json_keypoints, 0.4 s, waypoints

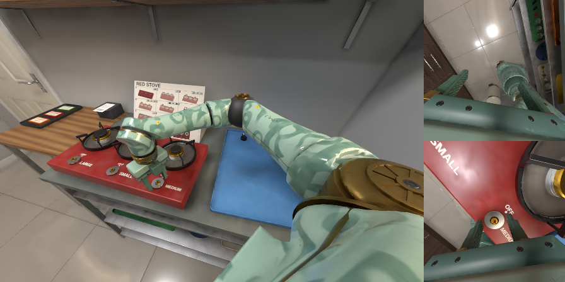R 481 -98 90, 0 0 -100, 21 -98 0, 52. L 357 354 283, 0 0 -100, 0 -100 0, 110. Base. Head -41 40. Camera 133 -55 519, 58 -50 -64, -65 -76 0
{"right": {"points": [480.9, -98.4, 209.5, 473.6, -63.3, 89.5, 488.8, -133.2, 89.5]}, "left": {"points": [357.3, 354.1, 403.2, 357.3, 289.1, 283.3, 357.2, 419.1, 283.2]}, "base": [0.0, 0.0, 0.000], "head": [-0.709, 0.697]}

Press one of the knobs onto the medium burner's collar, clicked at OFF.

{"right": {"points": [476.2, -140.0, 264.9, 468.8, -104.8, 145.0, 484.1, -174.7, 144.9]}, "left": {"points": [357.2, 354.2, 403.2, 357.3, 289.2, 283.3, 357.1, 419.2, 283.2]}, "base": [0.1, 0.0, 0.000]}
